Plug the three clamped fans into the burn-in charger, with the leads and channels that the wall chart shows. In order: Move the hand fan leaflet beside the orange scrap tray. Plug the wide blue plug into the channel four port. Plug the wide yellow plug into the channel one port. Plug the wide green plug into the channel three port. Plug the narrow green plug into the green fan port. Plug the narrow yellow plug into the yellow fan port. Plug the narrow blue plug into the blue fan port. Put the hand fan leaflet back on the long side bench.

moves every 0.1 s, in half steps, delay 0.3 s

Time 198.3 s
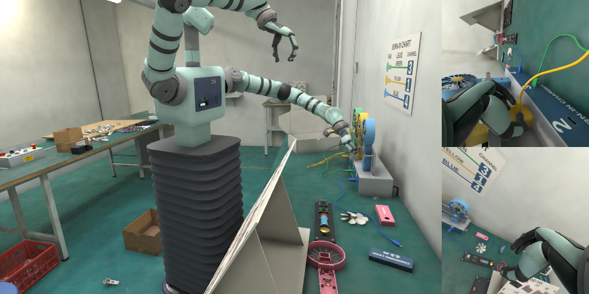C515 R555493474499600500574500433035t512515604i518563606m504563605e476449446 L646596530557580479536500593009t515476590i515445592m506464562e585530608

Lt500500499i501503498
Lt501492495i502509493m500500498
Lt502483490i503514489m500500497
Lt503482490i504516489
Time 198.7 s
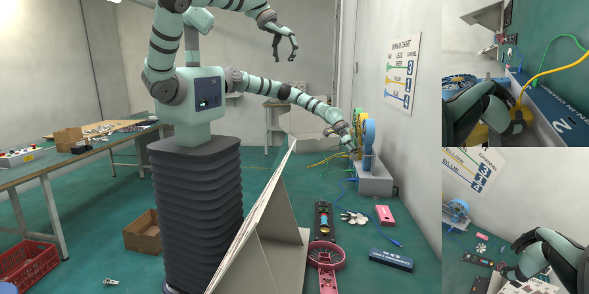C515 R555493474499600500574500433035t512515604i518563606m504563605e476449446 L646596530557580479536500593003t514473591i515451593m506464562e585530608

L496496501t503481490i504518488m500500497
Lm500500497
hold
Li504519486m500500497
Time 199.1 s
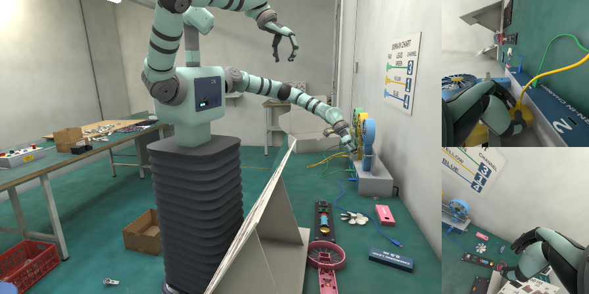C515 R555493474499600500574500433035t512515604i518563606m504563605e476449446 L646596530557580479536500593002t515472589i516451591m506464560e585530608

hold
L494496502
L491496501500498500500m500500498
L491496501500494500500
